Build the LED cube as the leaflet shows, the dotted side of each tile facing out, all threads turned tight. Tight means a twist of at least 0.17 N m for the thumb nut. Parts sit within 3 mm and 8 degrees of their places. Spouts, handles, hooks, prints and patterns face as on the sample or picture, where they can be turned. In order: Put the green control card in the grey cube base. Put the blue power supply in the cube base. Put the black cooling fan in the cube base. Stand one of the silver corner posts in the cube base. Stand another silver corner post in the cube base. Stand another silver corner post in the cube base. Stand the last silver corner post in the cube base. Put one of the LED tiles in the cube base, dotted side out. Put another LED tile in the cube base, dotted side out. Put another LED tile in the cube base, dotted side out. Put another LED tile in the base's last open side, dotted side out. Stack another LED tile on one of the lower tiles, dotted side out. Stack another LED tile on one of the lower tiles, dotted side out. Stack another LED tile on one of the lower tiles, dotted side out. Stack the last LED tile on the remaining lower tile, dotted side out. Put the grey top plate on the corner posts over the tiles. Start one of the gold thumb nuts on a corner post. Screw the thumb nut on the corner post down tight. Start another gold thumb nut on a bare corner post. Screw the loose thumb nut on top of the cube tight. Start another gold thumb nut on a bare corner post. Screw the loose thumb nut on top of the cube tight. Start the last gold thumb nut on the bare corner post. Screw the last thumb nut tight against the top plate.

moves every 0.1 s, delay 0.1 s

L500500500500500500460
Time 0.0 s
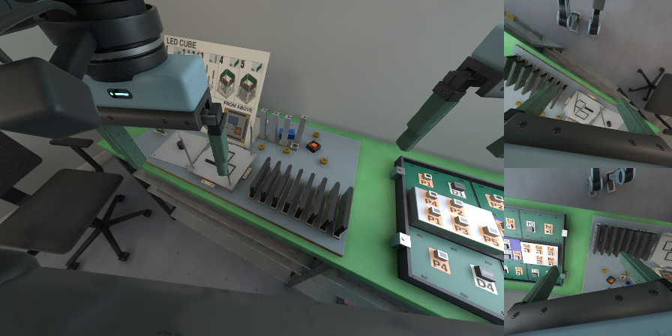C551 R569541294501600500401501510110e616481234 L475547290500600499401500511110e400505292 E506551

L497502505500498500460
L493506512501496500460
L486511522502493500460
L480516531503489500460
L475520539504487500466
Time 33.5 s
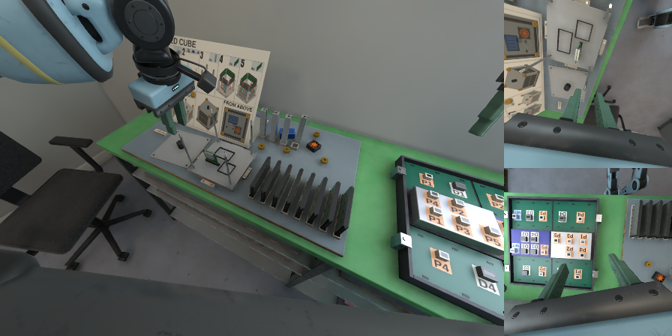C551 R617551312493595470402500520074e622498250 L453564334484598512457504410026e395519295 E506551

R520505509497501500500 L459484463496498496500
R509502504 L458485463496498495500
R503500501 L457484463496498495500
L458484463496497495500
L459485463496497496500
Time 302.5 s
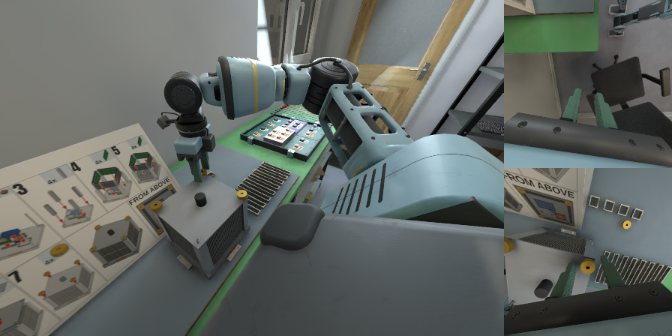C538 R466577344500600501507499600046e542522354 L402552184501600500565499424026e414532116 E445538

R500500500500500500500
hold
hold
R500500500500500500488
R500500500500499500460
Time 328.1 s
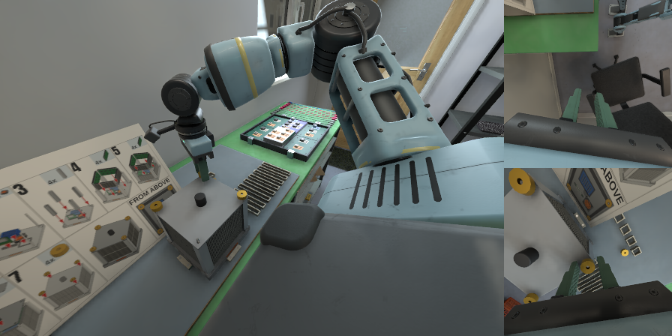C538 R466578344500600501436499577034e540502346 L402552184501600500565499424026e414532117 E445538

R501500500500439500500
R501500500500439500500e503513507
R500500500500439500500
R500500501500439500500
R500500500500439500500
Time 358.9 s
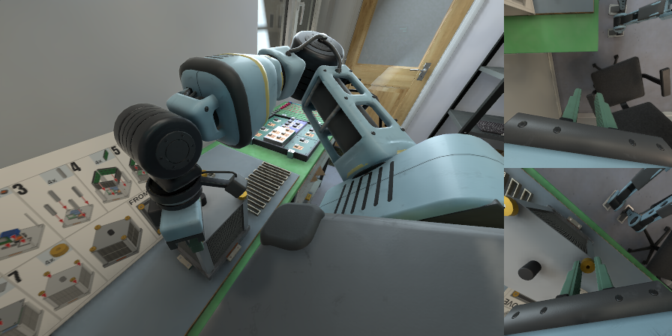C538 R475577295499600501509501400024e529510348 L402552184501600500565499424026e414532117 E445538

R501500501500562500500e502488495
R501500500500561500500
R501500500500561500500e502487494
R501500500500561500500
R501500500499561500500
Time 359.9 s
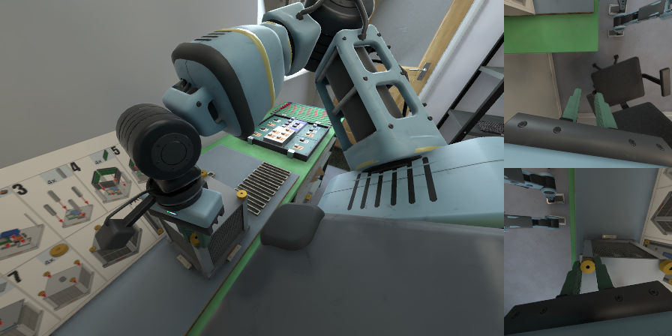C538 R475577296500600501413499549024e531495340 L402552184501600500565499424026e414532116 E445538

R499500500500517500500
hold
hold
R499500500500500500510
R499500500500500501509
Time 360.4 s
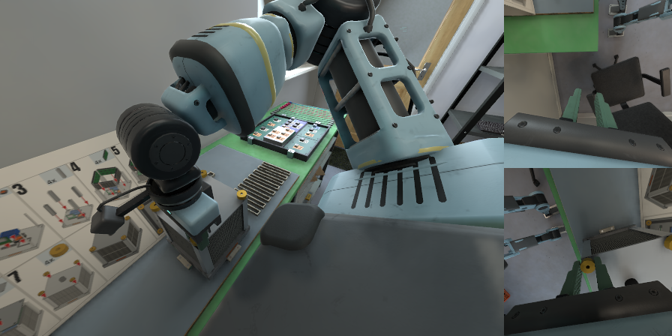C538 R475577296500600501421499562025e531494339 L402551184501600500565499424026e414532116 E445538

hold
hold
R501500500500498500500
R501500500500485499500
R500500500500469499500e498510508
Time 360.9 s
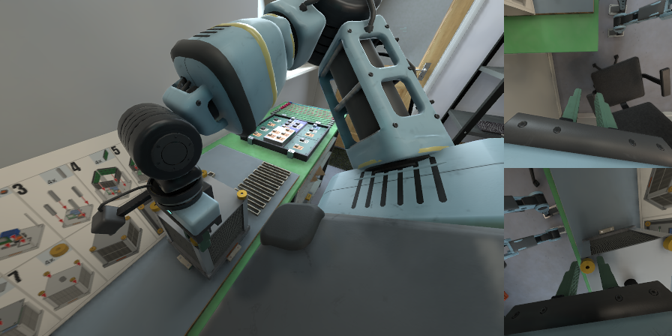C538 R475577296500600501416499554033e531495339 L402552184501600500565499424026e414532117 E445538

R499500500500455500500
R500501500500445500500e498516511
R501501500500441500500
R500500500500440500500e498516509
R500500500500439500500
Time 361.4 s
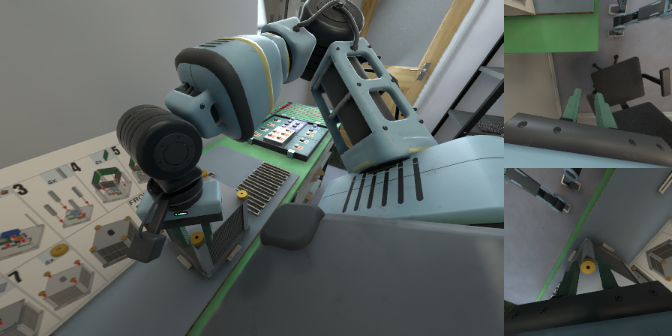C538 R475578296500600501408500461033e530503344 L402552184501600500565499424026e414532116 E445538

R500500500500439500500e497515507
R500500500501439500500
R500500500501440500500e497513506
R500500500500440500500
R500500501500439499500e498513506
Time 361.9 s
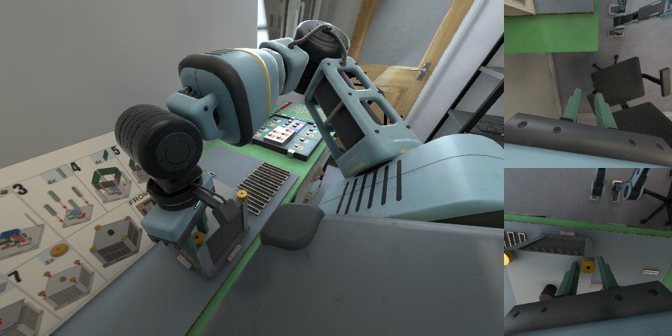C538 R475578296499600501495501400033e529510348 L402552184501600500565499424026e414532117 E445538

R500500500500439500500
R500500500500439500500e497514505
R501500500500439500500
R500500500501440500500e497511504
R500500500501440500500
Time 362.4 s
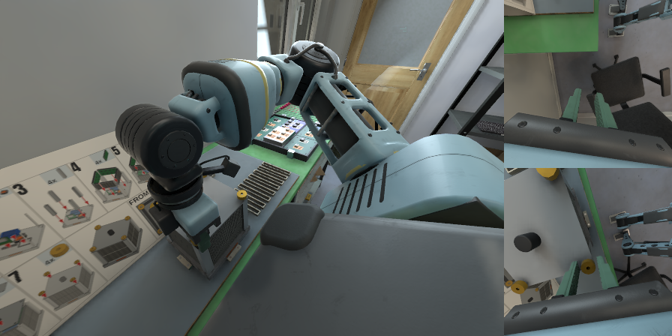C538 R475578296500600501588501452033e528516350 L402552184501600500565499424026e414532116 E445538

R500501500500439500500e497510502
R500500500500439500500
R500500500500439500500e498511503
R500500500500439500500
R500500500500439500500e498511503
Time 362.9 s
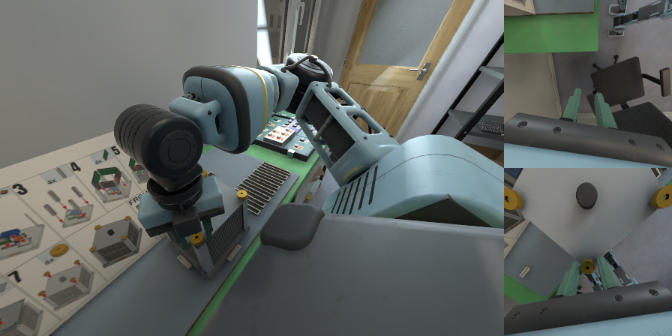C538 R475577295500600501581499559033e527521352 L402551184501600500565499424026e414532116 E445538

R500500500500439500500
R501501500500440500500e498512503
R500500500500440500500
R500500501500440500497e498510502
R500500500500447500500
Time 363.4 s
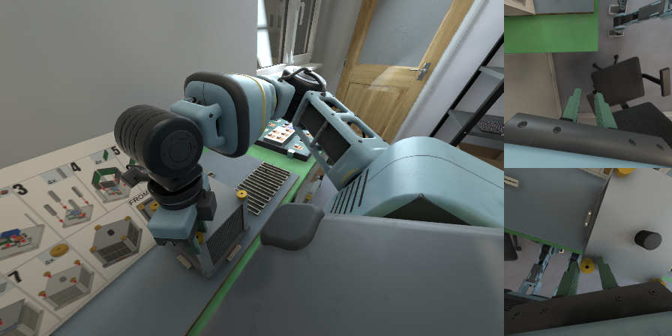C538 R475578296500600501483499599030e526526353 L402552184501600500565499424026e414532116 E445538

R500500500500457500470
R500500500500475500500e499505501
R500500501500491500500
hold
R500500501500502500500
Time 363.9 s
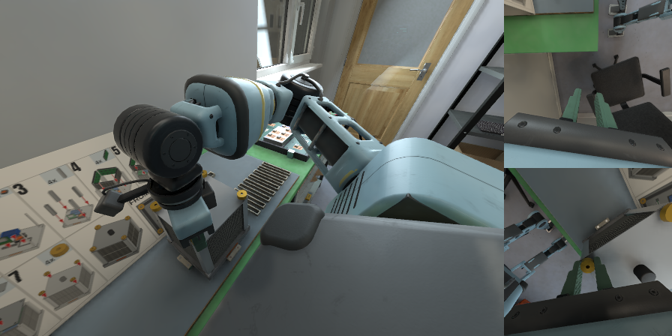C538 R475578296500600501445499584022e525528353 L402552184501600500565499424026e414532117 E445538

R500500501500515500500
R500500501500530500500
R500500501500545500500e502494499
R500500501500556500500
R500500501500561500500e503492499
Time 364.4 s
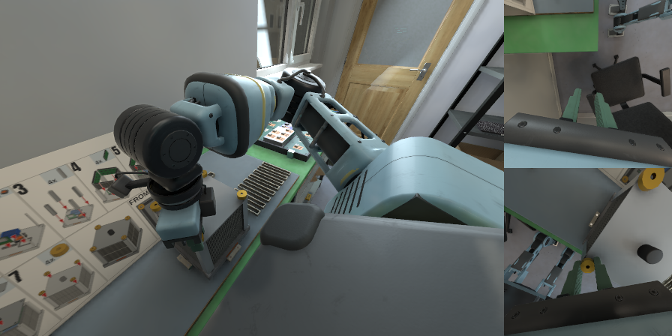C538 R475578295500600501502499600022e526525353 L402552184501600500565499424026e414532117 E445538

R500500501500562500500
R500500502500562500500e503491498
R500500502500562500500
R500500502500562500500e503491498
R500500502500562500500
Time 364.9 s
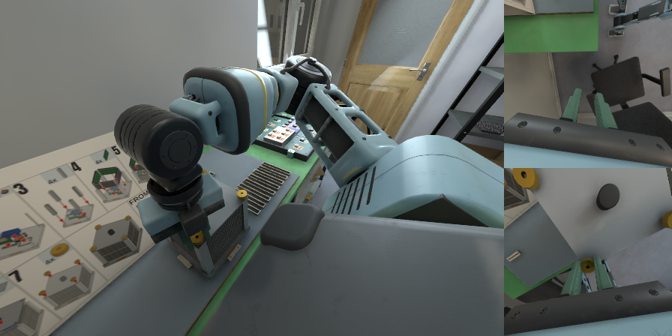C538 R475578295500600501591500542022e527520352 L402552184501600500565499424026e414532117 E445538

R500500502500562500500e503491498
R500500502500562500500
R501500502500562500500e502492497
R501500502500562500500
R501500502500562500500e503489496
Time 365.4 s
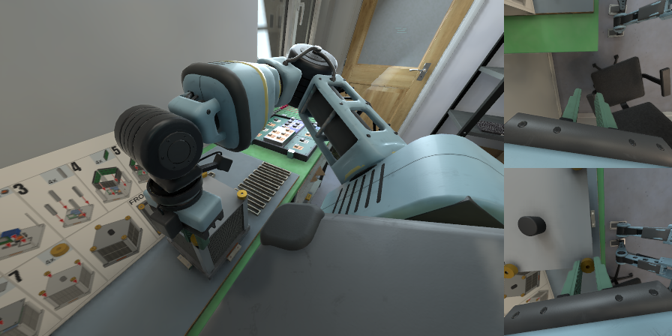C538 R475578295499600501577501436022e528515350 L402552184501600500565499424026e414532117 E445538

R501500502500562499500
R501500502500562499500e502489496
R502500502500562500500
R502500501500562500500e503488495
R502500501500562499500
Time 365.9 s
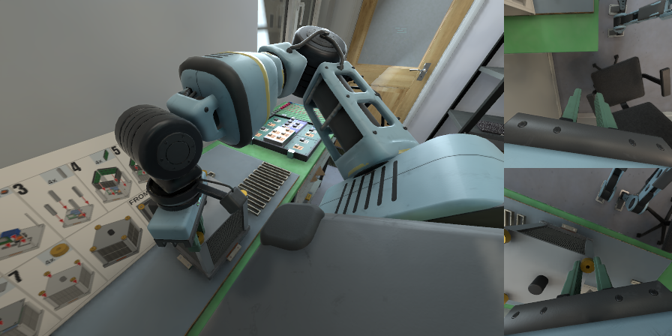C538 R475578296499600502476501403022e529509347 L402552184501600500565499424026e414532117 E445538

R502500501500562500500e502487494
R501500500500562500500
R501500500499562500500e502487493
R501500500499562500500
R501500500500561500500e503486492
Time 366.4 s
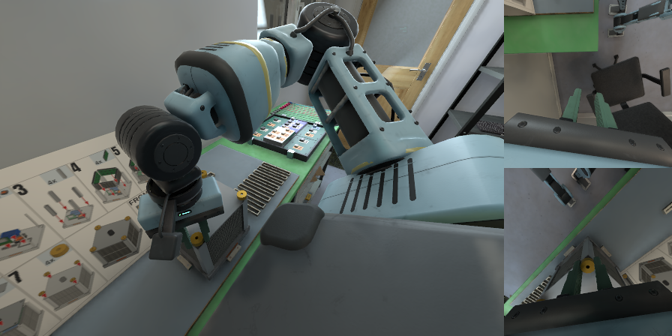C538 R475578296500600501402500481022e530502344 L402552184501600500565499424026e414532116 E445538

R500500500500560500500
R500500499500553500500
R500500499500542500500e501489493
R500500500500525501500
R500500500500510501500
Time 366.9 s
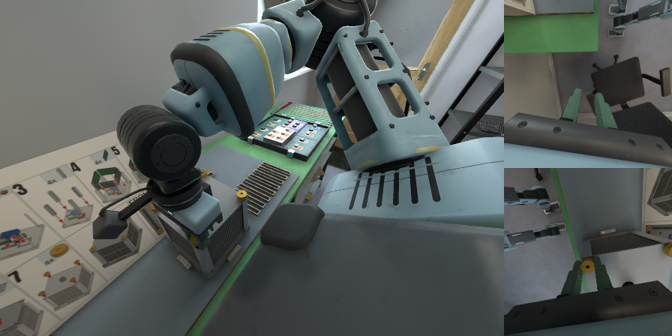C538 R475578296500600501420499560022e531495340 L402552184501600500565499424026e414532116 E445538

hold
hold
R499500500500500500511
hold
hold
